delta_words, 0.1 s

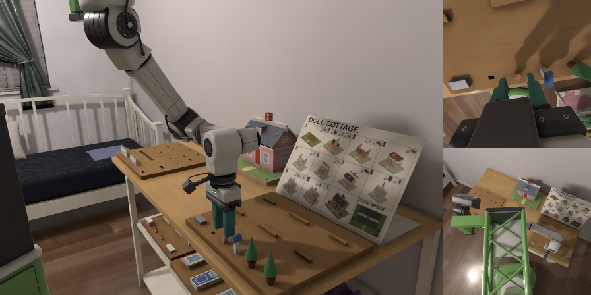R -9 451 772, 0 100 0, 52 0 -85, 38. Base. Camera 1314, -1 29 96, 100 3 0

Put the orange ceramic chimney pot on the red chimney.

R down 2 near 1 tipaway 0 B500500500
